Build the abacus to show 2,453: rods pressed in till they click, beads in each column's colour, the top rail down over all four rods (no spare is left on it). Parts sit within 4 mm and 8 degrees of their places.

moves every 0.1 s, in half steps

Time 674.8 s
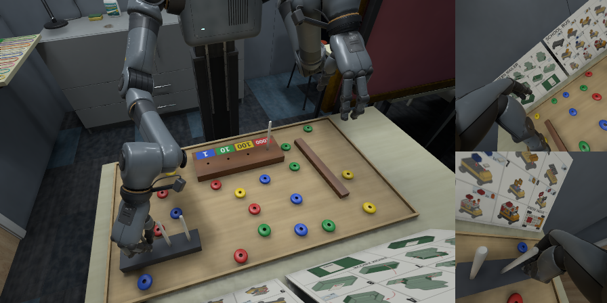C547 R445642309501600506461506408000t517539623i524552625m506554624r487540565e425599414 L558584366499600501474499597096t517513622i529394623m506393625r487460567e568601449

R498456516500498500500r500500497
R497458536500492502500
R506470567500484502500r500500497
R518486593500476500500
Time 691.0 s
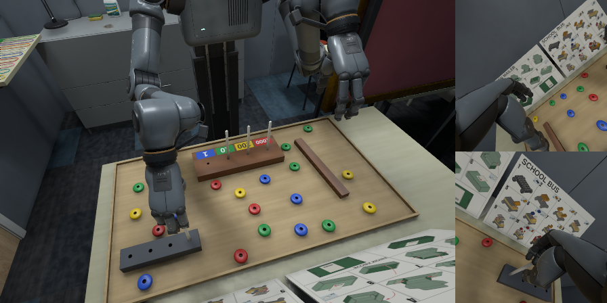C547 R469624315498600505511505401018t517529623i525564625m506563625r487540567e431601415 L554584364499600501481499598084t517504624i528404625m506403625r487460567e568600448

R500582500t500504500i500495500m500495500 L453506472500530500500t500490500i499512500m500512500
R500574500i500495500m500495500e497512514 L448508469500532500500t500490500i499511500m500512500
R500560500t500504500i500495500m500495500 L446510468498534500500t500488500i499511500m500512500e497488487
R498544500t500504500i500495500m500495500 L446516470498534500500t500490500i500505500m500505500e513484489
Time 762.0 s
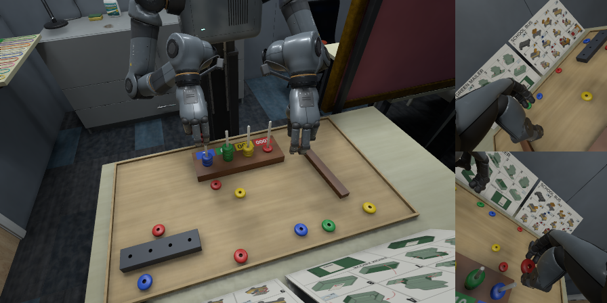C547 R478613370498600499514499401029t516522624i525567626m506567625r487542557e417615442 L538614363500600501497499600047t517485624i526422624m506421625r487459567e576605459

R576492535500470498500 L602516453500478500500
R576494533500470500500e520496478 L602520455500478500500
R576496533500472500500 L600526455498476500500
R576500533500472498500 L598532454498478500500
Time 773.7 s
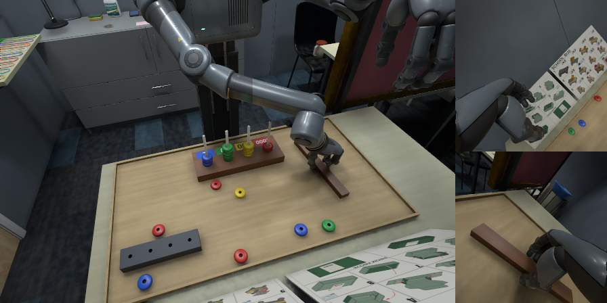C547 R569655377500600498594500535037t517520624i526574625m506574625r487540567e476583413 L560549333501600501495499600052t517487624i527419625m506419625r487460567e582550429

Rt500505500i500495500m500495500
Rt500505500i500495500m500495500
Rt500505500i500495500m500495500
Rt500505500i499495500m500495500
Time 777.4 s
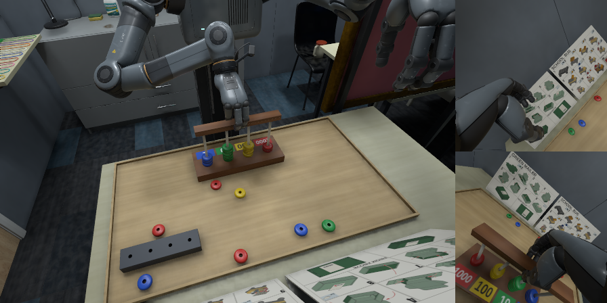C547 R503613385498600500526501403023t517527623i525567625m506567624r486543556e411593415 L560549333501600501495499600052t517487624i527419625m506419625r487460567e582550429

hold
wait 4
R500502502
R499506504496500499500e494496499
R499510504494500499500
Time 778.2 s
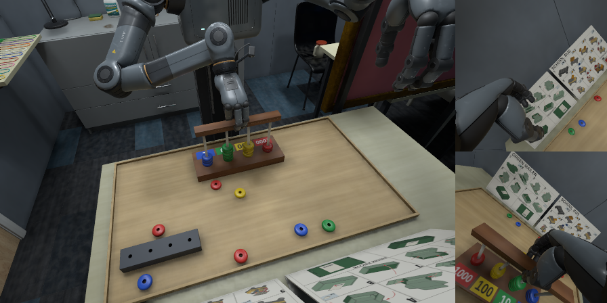C547 R503614385498600500526500403023t517527623i525567625m506567624r486543556e410593415 L560549333501600501495499600052t517487624i527419625m506419625r487460567e582550429

R500510502
R500510502
R500506498
R501504496
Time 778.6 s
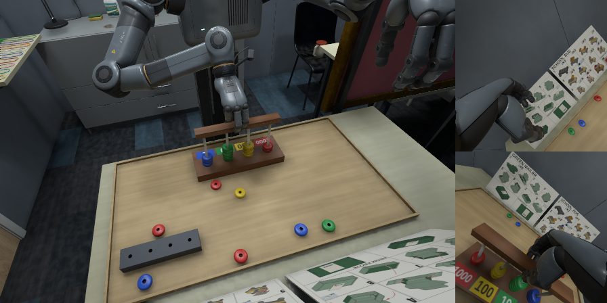C547 R503616385499600498526498403023t517527623i525567625m506567624r486543556e409593416 L560549333501600501495499600052t517487624i527419625m506419625r487460567e582550429

R502502500
R501502504
R499502506
R497500505
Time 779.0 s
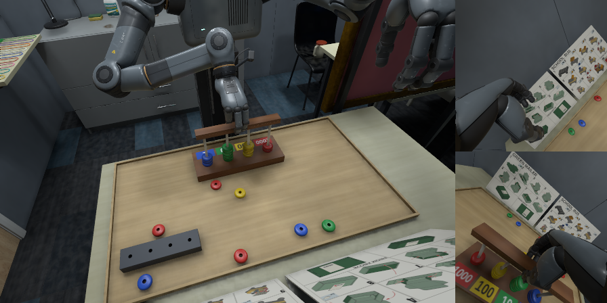C547 R503617386499600498526498403023t517527623i525567625m506567624r486543556e409593416 L560549333501600501495499600052t517487624i527419625m506419625r487460567e582550429

R498500501
R499500496
R499502494
R501502496
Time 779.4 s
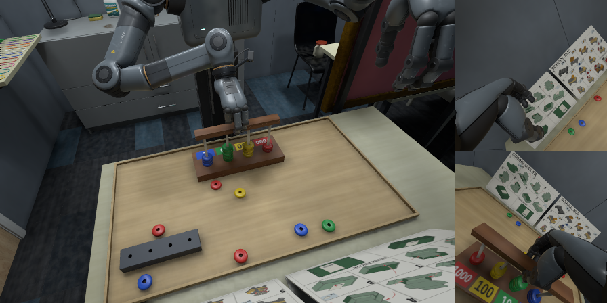C547 R502617385499600498526498403023t517527623i525567625m506567624r486543556e409593416 L560549333501600501495499600052t517487624i527419625m506419625r487460567e582550429

R502502500
R501504504
R499506504
R500506502
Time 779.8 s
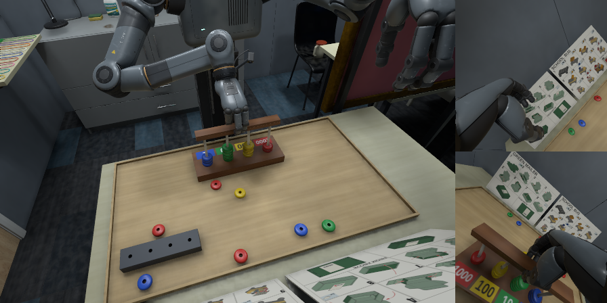C547 R503618386499600498526499403023t517527623i525567625m506567624r486543556e409594417 L560549333501600501495499600052t517487624i527419625m506419625r487460567e582550429

R500506500
R500506500
R500504500
hold
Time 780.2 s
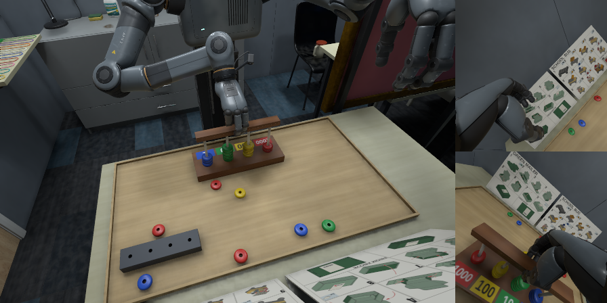C547 R503619386499600498526498403023t517527623i525567625m506567624r486543556e409594417 L560549333501600501495499600052t517487624i527419625m506419625r487460567e582550429

hold
Rt501510498i500494499m500495498
R500500500t500503500i500498500m500498500
R500498500t500499500i500501500m500501500
R500492500t500499500i500502500m500502500
R498474500t500498500i500502500m500502500
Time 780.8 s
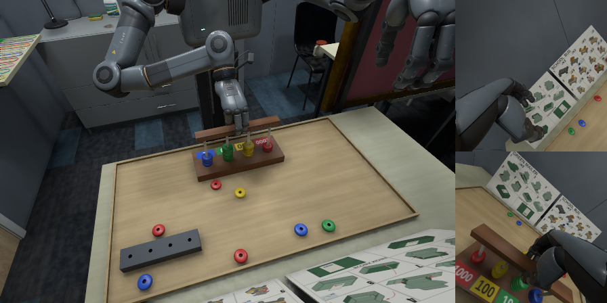C547 R502618386499600498526499403027t517525624i525568625m506568625r486543556e409594417 L560549333501600501495499600052t517487624i527419625m506419625r487460567e582550429

R492456498500504500500t500498500i500503500m500503500
R474452487500512500500t500494500i501506500m500506500r500499502
R451456473500522500500t500489500i501511500m500511500r500498506
R431466462500530500500t500490500i501510500m500510500r500498507e470482505
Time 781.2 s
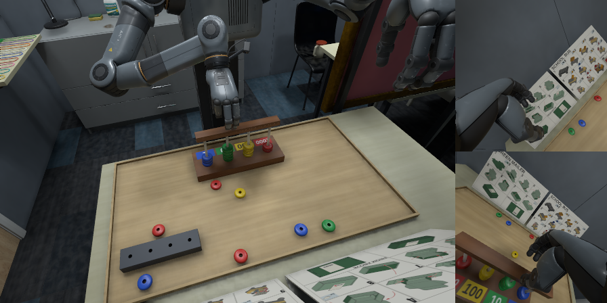C547 R495608382499600498514498401042t517518624i526576625m506576625r487541560e408592416 L560549333501600501495499600052t517487624i527419625m506419625r487460567e582550429

R418476455502536500500t500493500r500498507
R413484454502538500500r500499505
R413490454500540502500
R414494454500540502500r500500502
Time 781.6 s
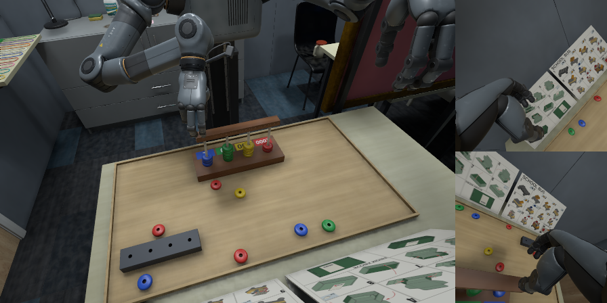C547 R476605371499600500485499401051t516513624i527581625m506581625r487540566e399590420 L559549333501600501495499600052t517487624i527419625m506419625r487460567e582550429

R414496454500538500500e469488519
R416498455502538500500e471488516
R422500458501536502500
R440500467500526502500
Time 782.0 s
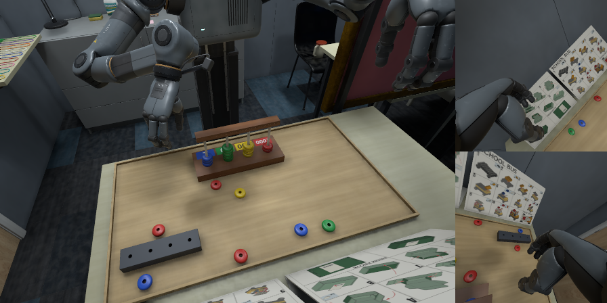C547 R458604362499600501459500409051t516513624i527581625m506581625r487540566e394588423 L559549333501600501495499600052t517487624i527419625m506419625r487460567e582550429

R462500480500516502500
R482500491500510502500
hold
hold
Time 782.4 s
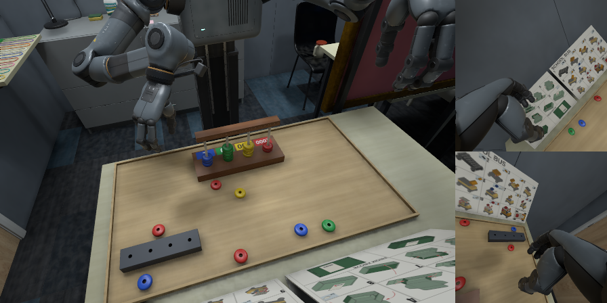C547 R455604360498600501453500412051t516513624i527581625m506581625r487540566e393587424 L560549333501600501495499600052t517487624i527419625m506419625r487460567e582550429

hold
hold
hold
hold
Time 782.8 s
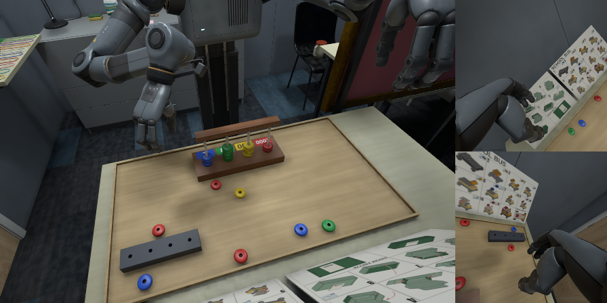C547 R455604360498600501454500411051t516513624i527581625m506581625r487540566e393587424 L560549333501600501495499600052t517487624i527419625m506419625r487460567e582550429

hold
hold
hold
hold
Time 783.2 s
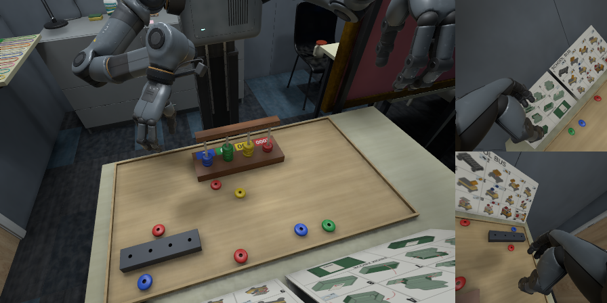C547 R455604360498600501454500411051t516513624i527581625m506581625r487540566e393587424 L560549333501600501495499600052t517487624i527419625m506419625r487460567e582550429

done
